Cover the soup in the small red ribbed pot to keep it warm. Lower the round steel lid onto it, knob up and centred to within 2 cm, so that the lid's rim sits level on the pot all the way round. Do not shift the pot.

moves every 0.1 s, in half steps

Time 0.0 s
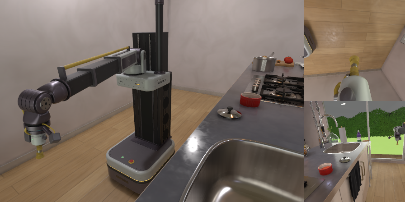C522 R406595366486599493471489405040e418547394

hold
R506492503497498500500
R514478505494496500500
R527462512490494499500
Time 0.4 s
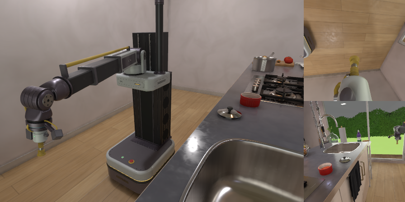C522 R408592366486598490473486405040e420545395

R540448516487492499500
R556438523483490498500
R572434529480488498500
R583436535477486498500
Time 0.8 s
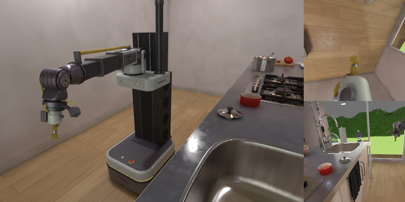C522 R421579372489596476480474406040e429535406

R589446537477486498500
R596452539477486498500
R597460540477486498500
R599464541477486498500
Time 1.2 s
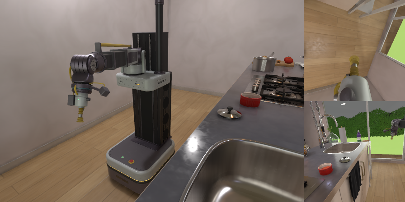C522 R441569380493591460489459409040e444528422

R600470543477486498500
R600474543477486498500
R602478544477486498500
R600482543480486498500
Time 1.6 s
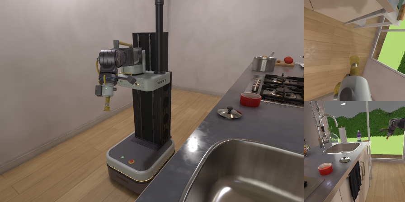C522 R462564389499584445497445416040e460526439

R604484544486484498500
R604486544493484499500
R603488545497482500500
R603490545500482500500
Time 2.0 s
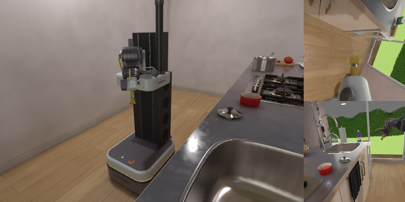C522 R484561399506581441507441420040e476526451

R605492547501482499500
R603494545503482500500
R603494545503482500500
R603496543501482501500
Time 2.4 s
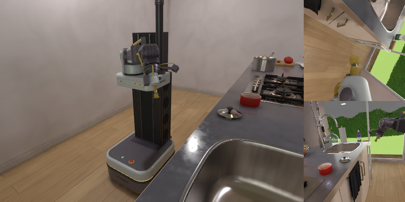C522 R506560409514582444517442420040e491524459

R603498543500482500500
R602498544501482499500
R603500545501482499500
R604502544503482500500
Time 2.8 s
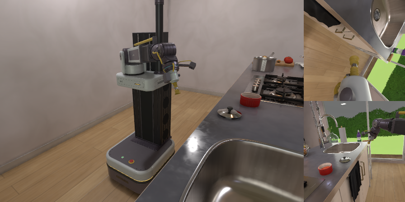C522 R527560418520582446527443423040e506524466

R606504542503482500500
R604506541503482500500
R604508541500482500500
R603510540500482500500
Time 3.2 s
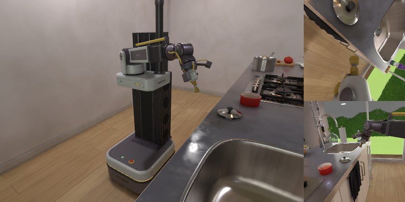C522 R549561427527582450537443426040e522525472

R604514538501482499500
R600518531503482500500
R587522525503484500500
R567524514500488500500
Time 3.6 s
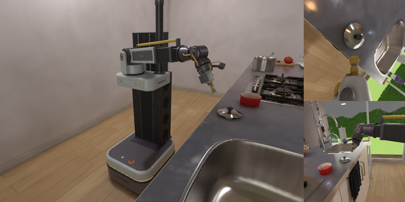C522 R569565433532583455546445431040e537527475

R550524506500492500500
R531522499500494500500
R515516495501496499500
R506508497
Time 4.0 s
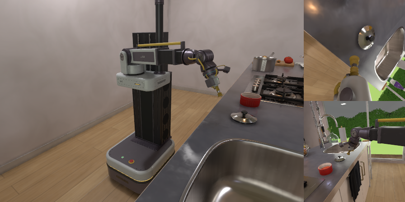C522 R575570433534583456548445432040e543531474

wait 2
R500500500
hold
R505500491503498503500
R516502480504498504500
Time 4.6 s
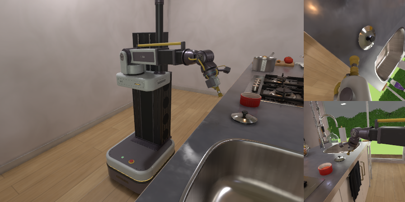C522 R575570432534584457549445432040e544531473

R529506464507500507500
R536508457512500508500
R536510457513500510500
R529510464510500507500
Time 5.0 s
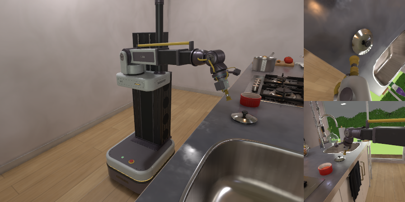C522 R582571424529588463552453429040e553530462

R519508477506500506500
R511506486503500503500
R506504494501500501500
hold
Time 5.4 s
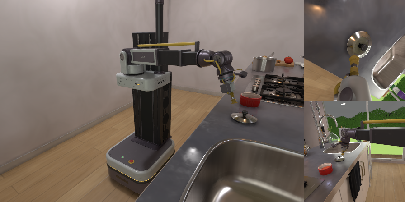C522 R585573420527590466553457427040e557531457

hold
R500502500501500501460
R504514493506500506500
R510528487512500508500
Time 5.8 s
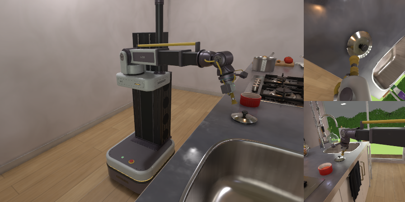C522 R586574420525591468554459426040e558532455

R511534486514500511500
R510534487514500511500
R507530490
R504526493503500503500
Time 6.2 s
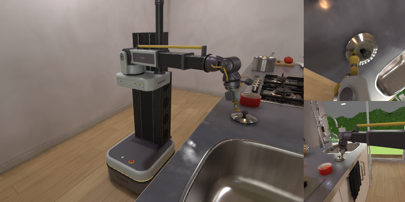C522 R588581417519595476556469423000e563536449

R501520496
R503514497
hold
hold
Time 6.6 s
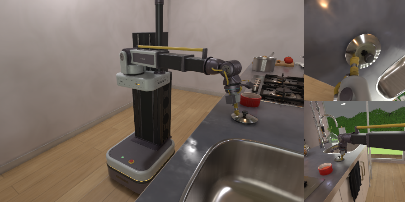C522 R588584417518595476556470423000e564538448

R501490499
R503476500
R503454506500498500500
R505440510
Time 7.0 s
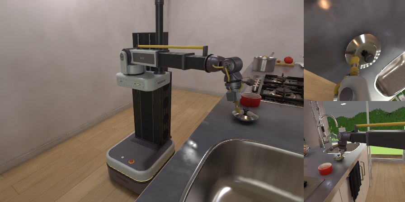C522 R588579417518595476557470423000e564534448

R507438515500498500500
R510446518499498499500
R510462518
R507478513
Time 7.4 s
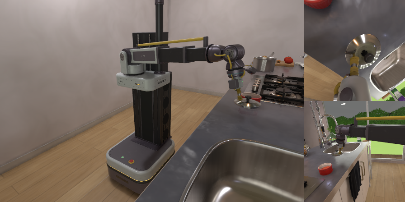C522 R590568420519595476558470424000e565525451

R506490506
hold
hold
hold
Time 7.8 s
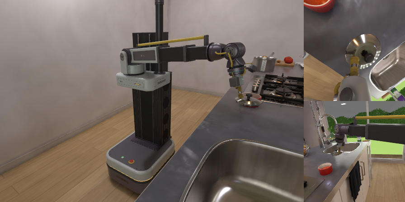C522 R591567421519595476558470424000e566523452

R510496515500496500500
R519492532500494500500
R532490550500490500500
R540490563501488499500
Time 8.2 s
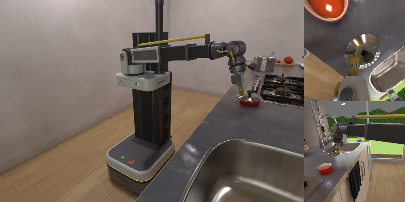C522 R596565429520595478562470427000e569522457

R552492576501486499500
R556494583500486497500
R553500581499486499500
R547508572500486500500
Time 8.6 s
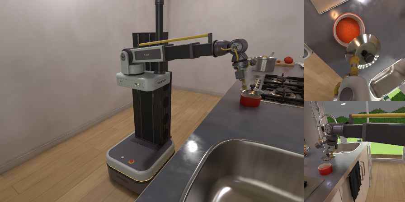C522 R607565446522595480569470434000e577522471

R540516560501488499500
R532522547501492499500
R521526531
R510526515
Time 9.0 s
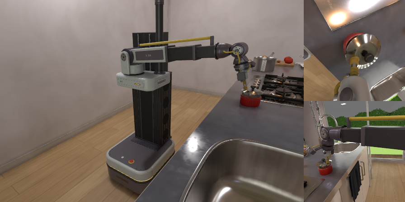C522 R613570454523595481572470437000e582525479

R504524507
R501520501
R500514500
R499510499
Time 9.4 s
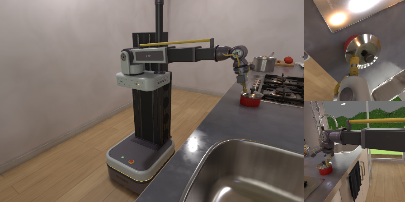C522 R613572455524595481572470437000e582528479

R499512499
hold
hold
R500510500500500503530
hold
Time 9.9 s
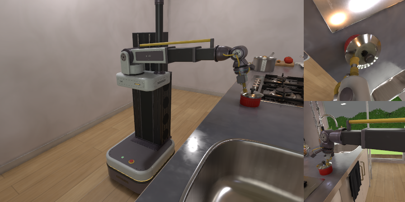C522 R613573455523595481572470437000e583529479

hold
hold
hold
hold
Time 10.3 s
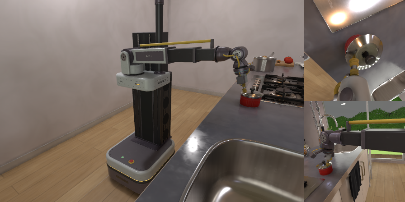C522 R613574455523595481572470437040e583529480

hold
hold
R499500499
R499494499
R499490499
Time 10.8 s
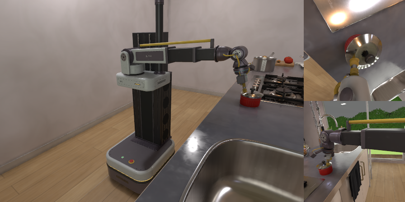C522 R613573455523595481572470437040e583529480

R499486501
R494478506497500494500
R488464510493500490500
R479448516487500485500
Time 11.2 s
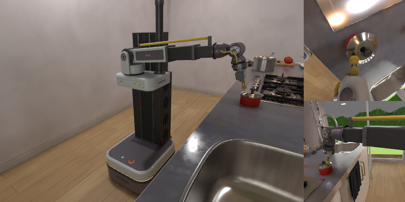C522 R611567456527594478570465438040e580525482

R471430522481500479500
R467426526481500476500
R467436526482500478500
R474454522485500483500
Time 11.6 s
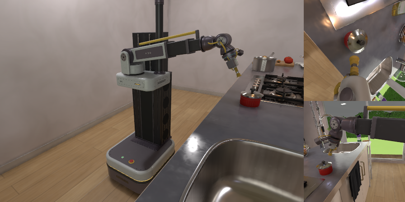C522 R605553461541585466563447444040e567517492

R482468516491500489500
R489482509494500494500
hold
hold
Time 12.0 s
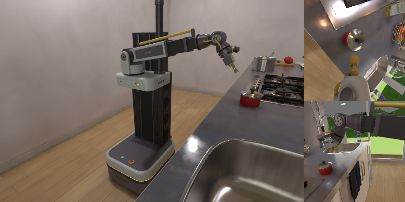C522 R603550463545582463561442446040e562515496

hold
hold
hold
hold
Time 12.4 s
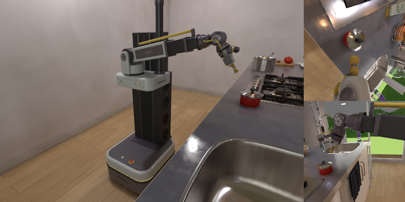C522 R603550463545582463561442446040e562515496

hold
hold
hold
hold
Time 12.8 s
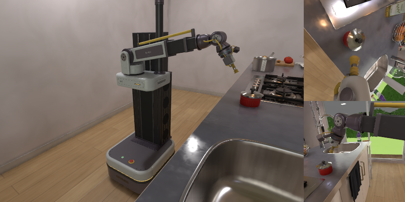C522 R603550463544582463561442446040e562515496

done
